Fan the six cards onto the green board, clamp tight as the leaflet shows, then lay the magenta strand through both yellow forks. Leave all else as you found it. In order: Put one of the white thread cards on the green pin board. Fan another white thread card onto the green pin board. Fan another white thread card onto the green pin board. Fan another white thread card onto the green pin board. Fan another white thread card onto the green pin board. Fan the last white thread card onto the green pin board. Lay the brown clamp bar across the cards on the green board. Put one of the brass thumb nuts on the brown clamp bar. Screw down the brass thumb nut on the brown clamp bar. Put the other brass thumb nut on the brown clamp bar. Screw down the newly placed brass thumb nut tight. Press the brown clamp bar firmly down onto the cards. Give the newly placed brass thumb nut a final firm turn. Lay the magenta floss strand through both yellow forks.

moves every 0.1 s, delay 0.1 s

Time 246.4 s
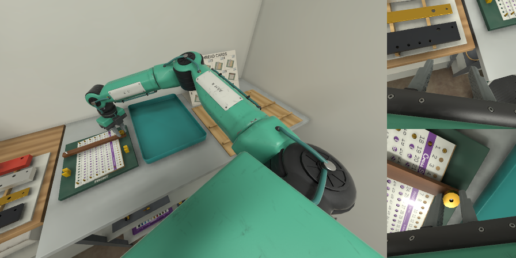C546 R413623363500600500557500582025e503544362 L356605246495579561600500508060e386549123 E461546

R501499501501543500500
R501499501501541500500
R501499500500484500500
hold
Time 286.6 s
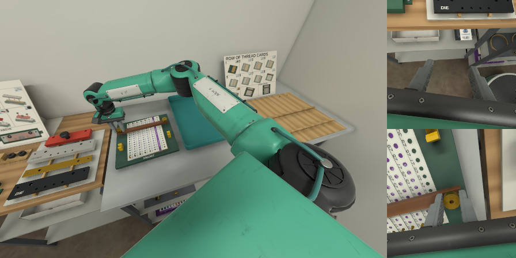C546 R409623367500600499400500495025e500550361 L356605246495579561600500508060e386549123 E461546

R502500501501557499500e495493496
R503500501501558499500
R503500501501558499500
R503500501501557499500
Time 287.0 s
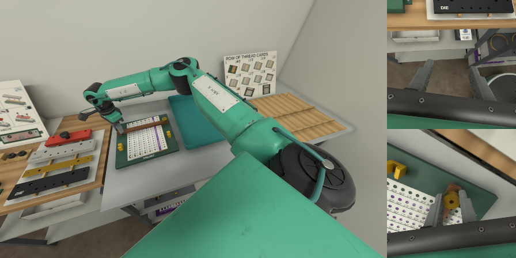C546 R409623368500600500430500571025e500547360 L356605246495579561600500508060e386549123 E461546

R503500500501557499500
R503500500500557498500
R503500500500557498500
R503500500500557499500e495493496
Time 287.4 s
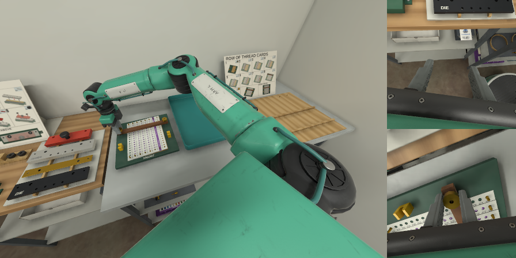C546 R409623368501600499506501600025e499546360 L356605246495579561600500508060e386549123 E461546

R503500500501557499500
R503500500501558499500
R503500500501557499500
R503500500501557499500
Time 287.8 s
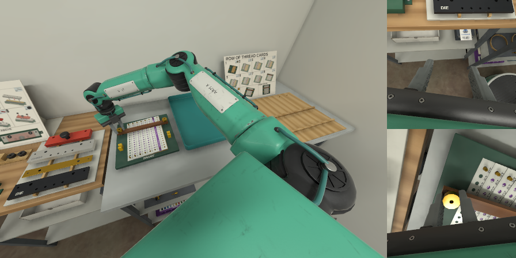C546 R409624368500600499578501562025e498543359 L356605246495579561600500508060e386549123 E461546

R503500500500557498500
R503500500500557498500
R503500500501557498500
R503500500501557498500e493491493
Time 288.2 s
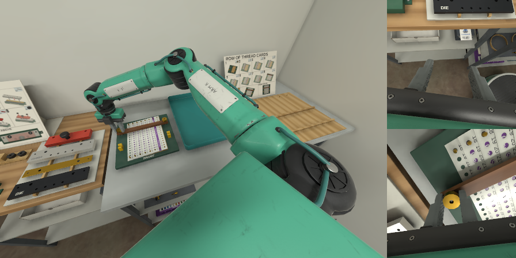C546 R409624368500600498599500484025e497540358 L356605246495579561600500508060e386549123 E461546

R503500500501557499500
R503500500501557499500
R503500500500554499500
R503500500500534499500
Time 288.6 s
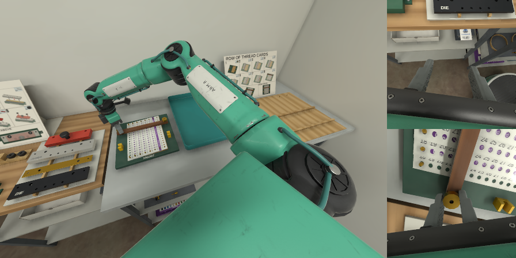C546 R409623368499600499554500416025e496535356 L356605246495579561600500508060e386549123 E461546

R503500500500513499500
hold
hold
R502499500500500500500
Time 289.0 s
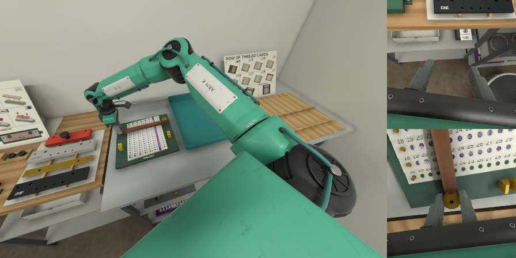C546 R409623367499600499536500407025e496535355 L356605246495579561600500508060e386549123 E461546

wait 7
R502499500500500500512
R502500500500502500500
R502500500500500499500
R502500499500479499500
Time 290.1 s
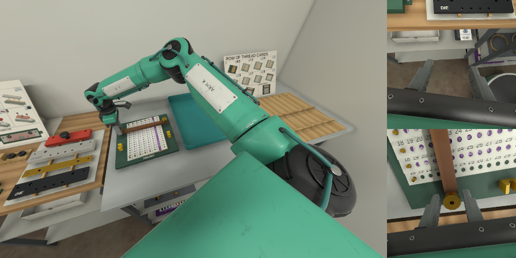C546 R409624368500600499535500406037e496535355 L356605246495579561600500508060e386549123 E461546

R501499499499457500500
R501499500499446501500
R501499500500443501500
R502499500500443501500
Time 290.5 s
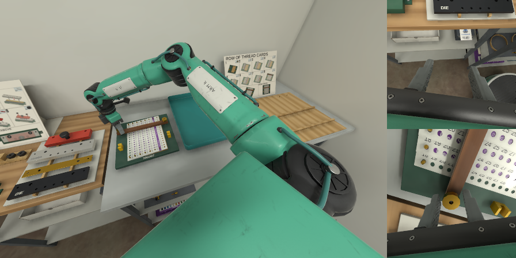C546 R409624367500600499588499453042e497539357 L356605246495579561600500508060e386549123 E461546

R502499503500443500500
R503500505500443500500
R501501500500443501500
R501500498500443501500e498505500
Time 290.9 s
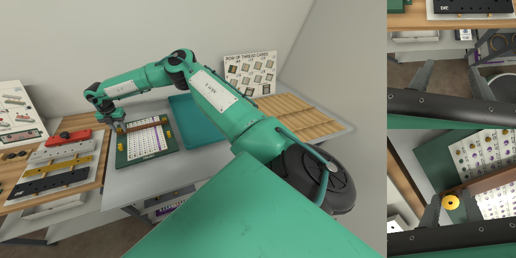C546 R409623368501600499594500534037e498543358 L356605246495579561600500508060e386549123 E461546

R501500497499443500500
R501500497499443500500
R501500499500443501500
R502500500500443501500
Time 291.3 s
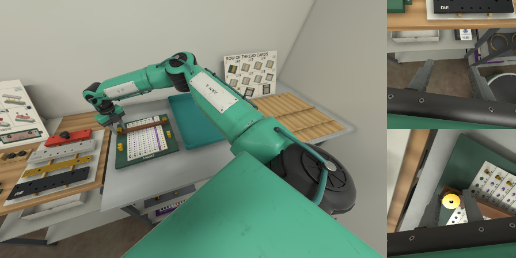C546 R409623368501600500537500593037e499545359 L356605246495579561600500508060e386549123 E461546

R502500500499443500500
R502500500499443500500
R501499500499444501500
R501498500500444501500e499503500
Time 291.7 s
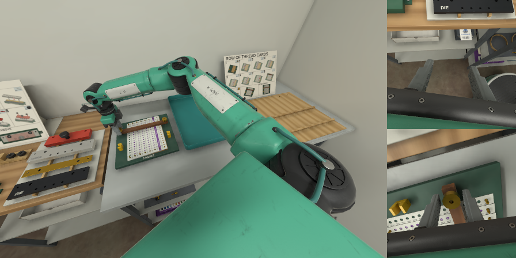C546 R409624368501600500456501590037e499548360 L356605246495579561600500508060e386549123 E461546

R501499499500450500478
R501499499500487500500
R501499500500528500500
R502499500500548500500
